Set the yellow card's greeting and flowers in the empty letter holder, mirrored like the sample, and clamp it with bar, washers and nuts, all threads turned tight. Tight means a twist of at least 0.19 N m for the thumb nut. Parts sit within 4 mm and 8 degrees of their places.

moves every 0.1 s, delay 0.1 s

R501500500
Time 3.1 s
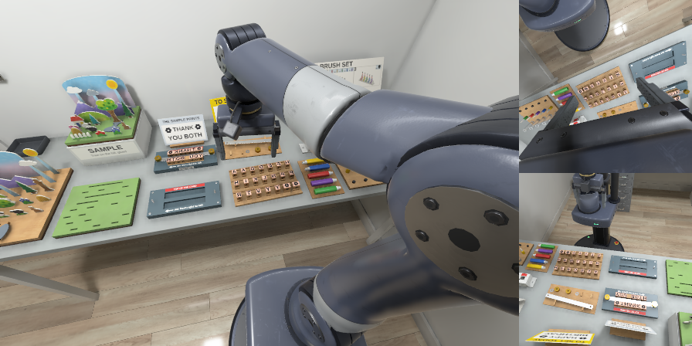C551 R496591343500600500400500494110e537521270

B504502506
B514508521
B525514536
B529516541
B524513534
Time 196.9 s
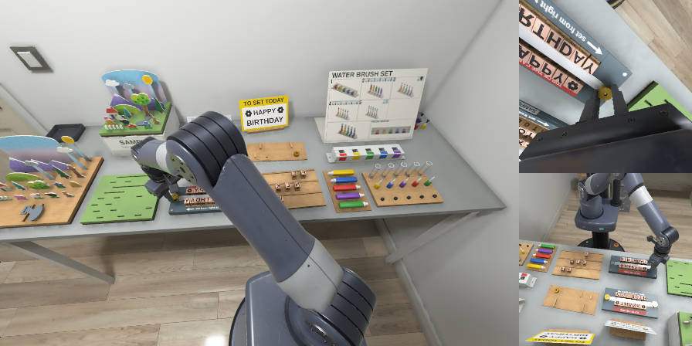C551 R427661357500600500445500416024e483555312

R502499499500519500500
R502499499500519500500
R502499499500528500500
R502499499500543500500
R502499499499554500500
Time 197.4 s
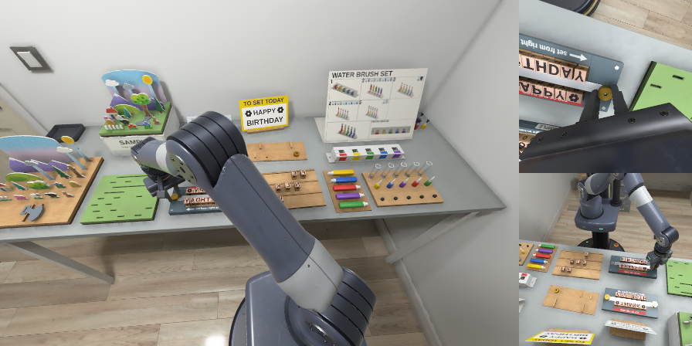C551 R427661357500600500413500450024e483555312

R502499499499557500500
R502499499500558500500
R502499499500559500500
R502499499500559500500
R502499499500559500500
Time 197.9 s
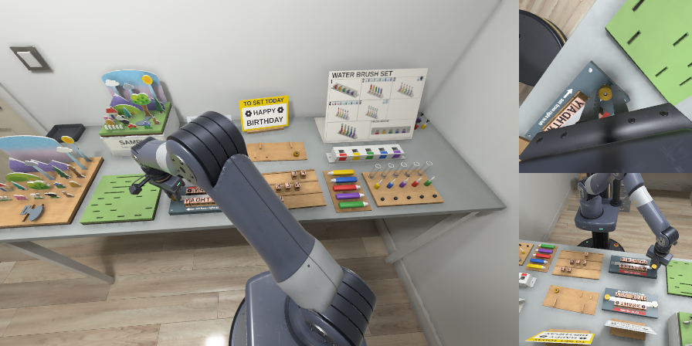C551 R427661357500600500415500553023e483555312

R502499499500558500500
R502499499500557500500
R502499499500558500500
R502499499499558500500
R502499499499533500510
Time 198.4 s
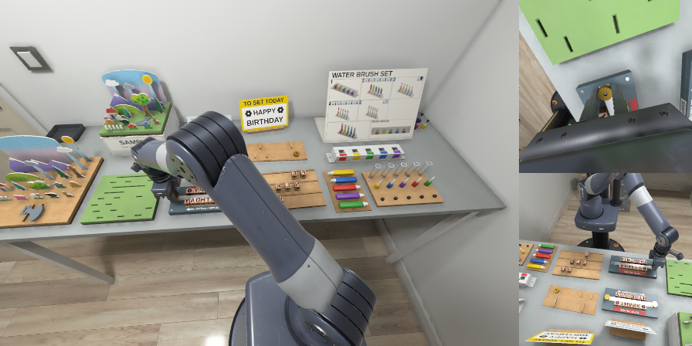C551 R427661357500600500508500600023e483555312

R502499500500487500507
R502499500501456500500
R501499499500446500500
R500499499500444499500
R500500500500445500500
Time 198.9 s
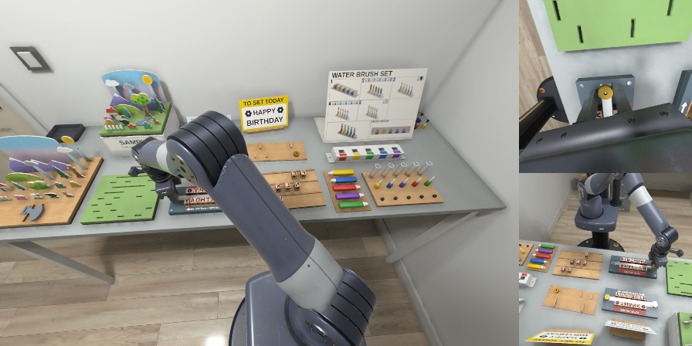C551 R427661357500600500463500593030e483555312

R501499499500445500500
R501499499500444500500
R501499499500444500500
R501499500500446500500
R501499500500445500500
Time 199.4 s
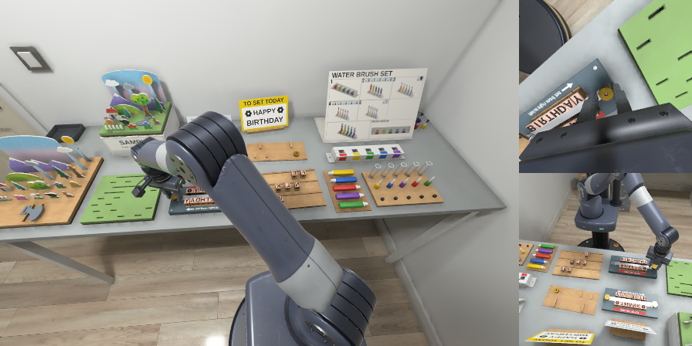C551 R427661357500600500401500515030e483556312

R501499500500445500500
R501499499500445500500
R501499499500445500500
R501499499500444500500
R501499500500444500500
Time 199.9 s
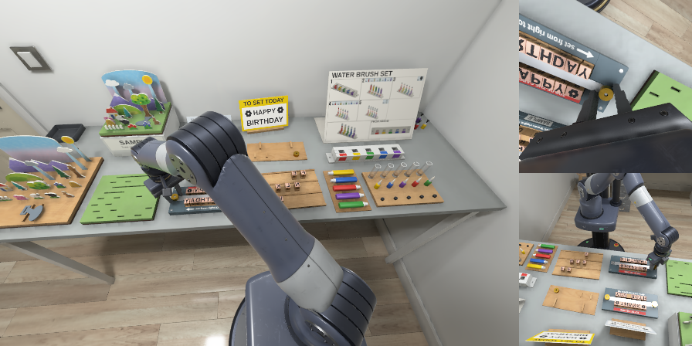C551 R427661357500600500437500422030e483555312

R501499500500445500500
R501500500500445500500
R501500499500444500500
R501499499500445500500
R500499499500445500500
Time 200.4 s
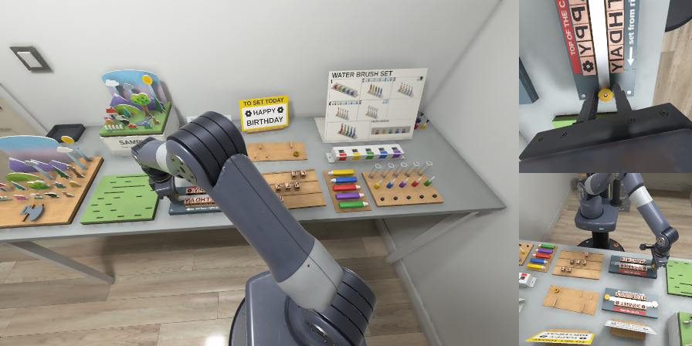C551 R427661357500600500536500407030e483556312

R500499500500444500500
R501499500500444500500
R502499499500445500500
R501499499500446500500
R501499500500444501500
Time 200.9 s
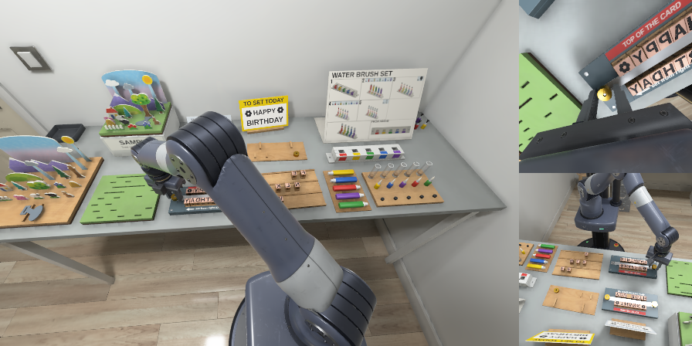C551 R427661357500600500599500484030e483556312

R501499500500457501500
R501499499500479500500
hold
hold
R501499500
R501499500500512500469
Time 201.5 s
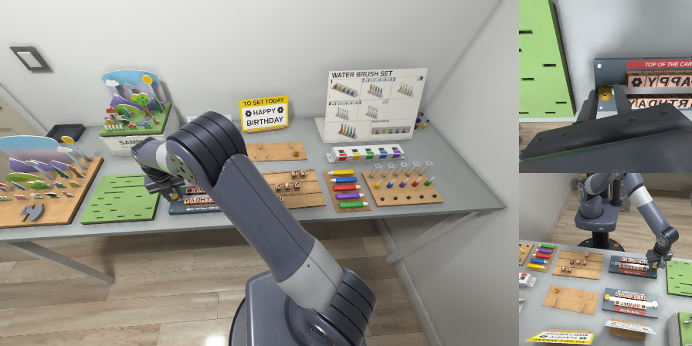C551 R427661357500600500594500533030e483556312

R501499500500533500500
R501499499500547500500
R502499500500551500500
R502499500500552500500
R502499500500553500500
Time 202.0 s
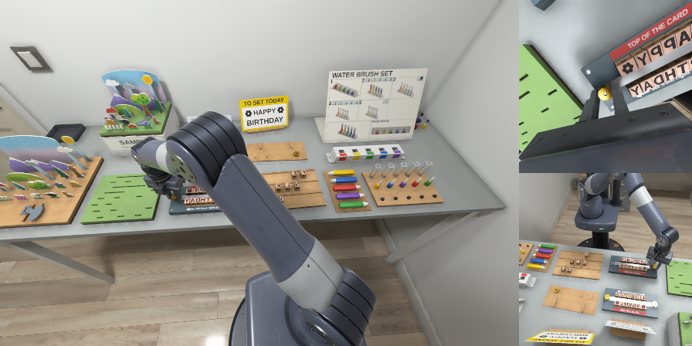C551 R427661357500600500596500473024e483556312

R502499500500553500500
R502499500500553500500
R502499500500553500500
R502499500500553499500
R502499500500553499500
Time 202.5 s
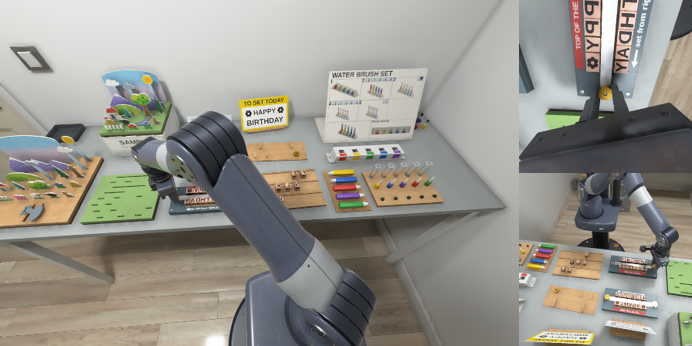C551 R427661357499600500530500405024e483555312

R502499500500553500500
R502499499500547500500
R502499499500536500500
R502499499500528500500
R503499499500526500500
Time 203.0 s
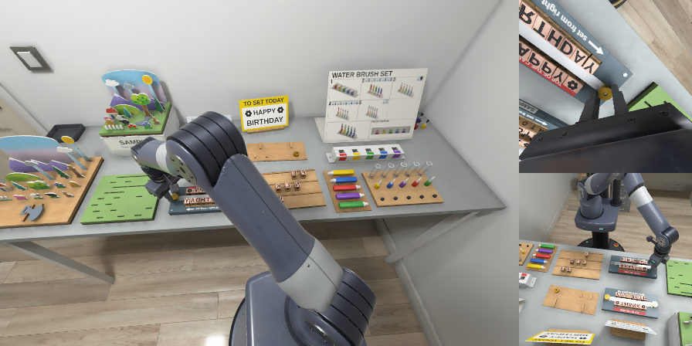C551 R427661357500600500446500416024e483556312

R502499499500526500500
R502499499500526500500
R502499499499525500500
R502499499499525500500
R502499499500525500500
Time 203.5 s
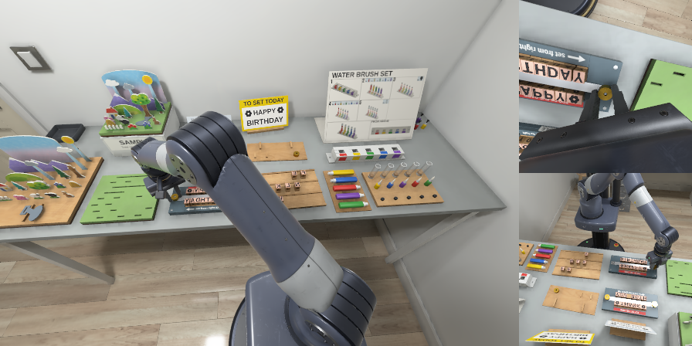C551 R427661357500600500413500450024e483555312

R502499499500525500500
R502499499500522500500
R502499500500515500500
R502499500500510499500
R502499500500508499500
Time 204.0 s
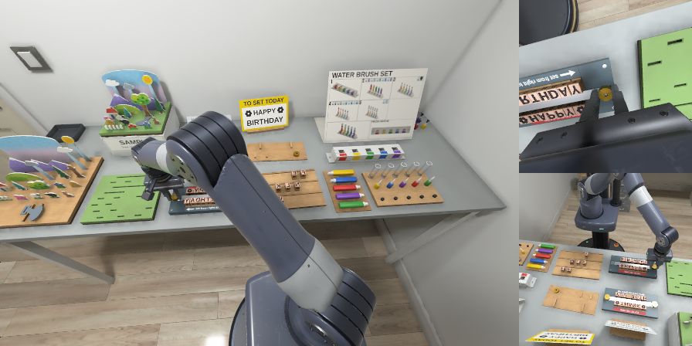C551 R427661357499600500401499489024e483555312

R502499500500508500500
R502500500500508500500
R502500500500512500500
R502500500500519500500
R501499500500497500500
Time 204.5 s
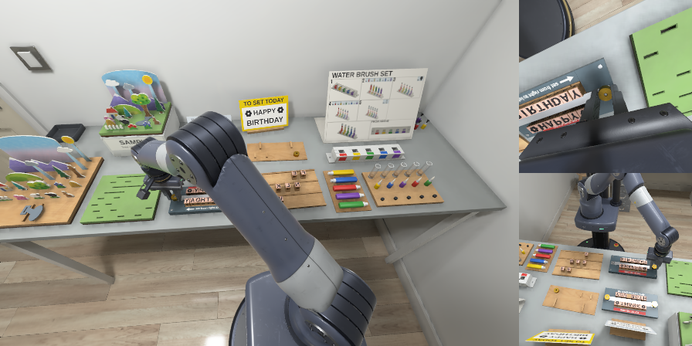C551 R427661357500600500400500506023e483556312

hold
hold
hold
hold
R501499500500505500500
R501499500500510500500
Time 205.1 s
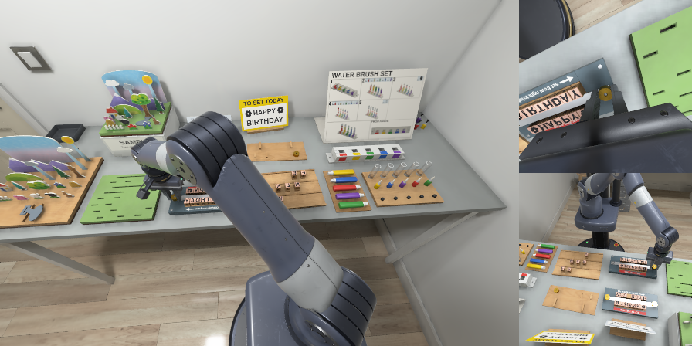C551 R427661357500600500400500504023e483556312

R501499500500508500500
hold
hold
R501499500500507500500
R501499500500512500500
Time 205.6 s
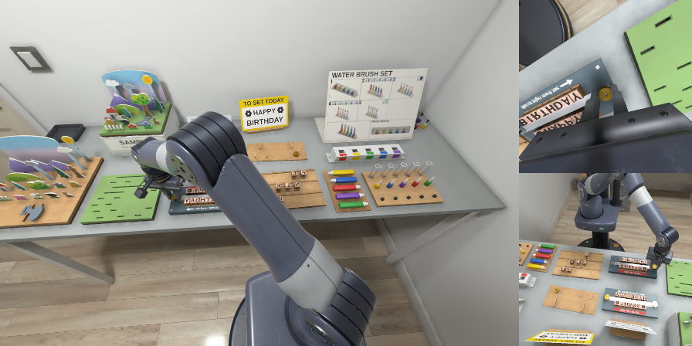C551 R427661357500600500401500513023e483556312

R501499499500509500500
hold
hold
R501499499500501500511
hold
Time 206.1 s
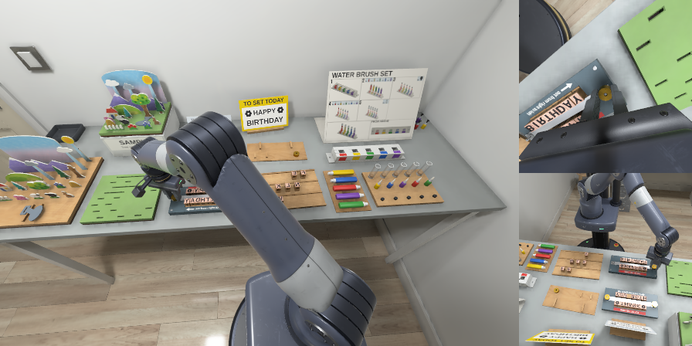C551 R427661357500600500403500524023e483556312

hold
hold
R501497500
R502486500
R506475502500498500504
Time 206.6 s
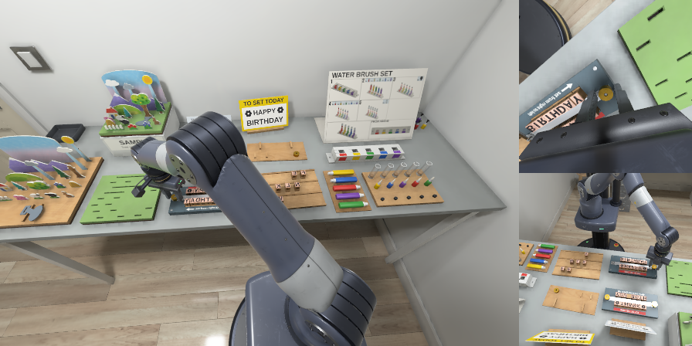C551 R427661357500600500403500525034e483556312

R521475509501490500500
R538481517500482500500
R547488521500477500500
R550492523500476500500
R551495524500475500500
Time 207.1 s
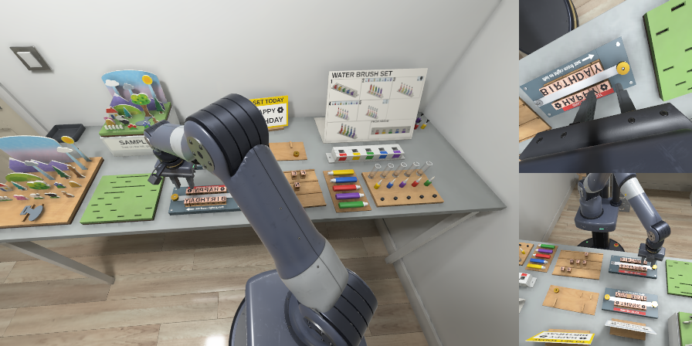C551 R440651363500600500400500502038e493547312

R550497524500475500500
R550498523500476500500
R551498523501475500500
R550498523501475499500
R550499524500475499500
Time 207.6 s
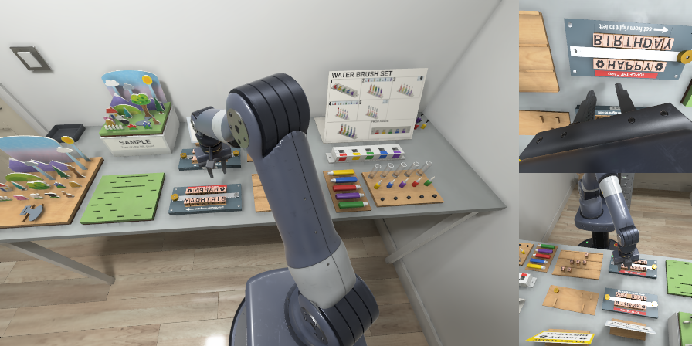C551 R468649376499600500410499456038e507542317

R550500524500475500500
R550500523501476500500
R550500523501476499500
R550501523500475499500
R550502523500475500500
